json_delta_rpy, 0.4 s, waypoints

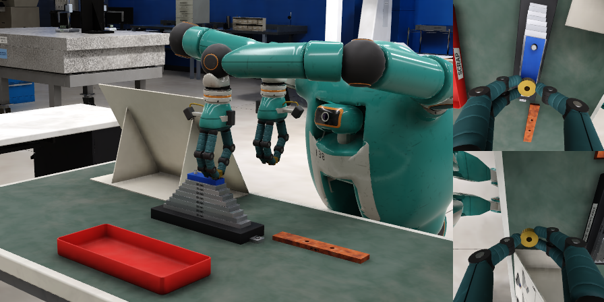R 317 -47 128, -1 0 -100, 97 23 -1, 18, tips 0 -19 146, 12 17 146, -12 17 146. L 526 -1 136, 1 0 -100, -96 -28 -1, 20, tips 0 18 145, 12 -19 146, -12 -18 146. Base. Camera 1454 1155 499, -62 -75 -21, -77 64 1

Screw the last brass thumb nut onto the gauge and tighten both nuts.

{"right": {"position": {"x": 0.1, "y": 0.0, "z": 0.3}, "grip": 0.03, "thumb": {"thumb_x": 0.0, "thumb_y": 2.4, "thumb_z": -0.8}, "index": {"index_x": 0.0, "index_y": -2.5, "index_z": -0.9}, "middle": {"middle_x": 0.0, "middle_y": -1.0, "middle_z": 0.0}}, "left": {"position": {"x": -0.1, "y": 1.1, "z": -0.2}, "rotation": {"roll": 0.1, "pitch": 0.1, "yaw": -26.9}, "grip": 0.01, "thumb": {"thumb_x": 0.0, "thumb_y": -34.1, "thumb_z": -21.4}, "index": {"index_x": 0.0, "index_y": 26.8, "index_z": -12.6}, "middle": {"middle_x": 0.0, "middle_y": 26.7, "middle_z": -13.0}}, "base": {"forward": -0.1, "left": -0.1, "turn_left": 0.0}}
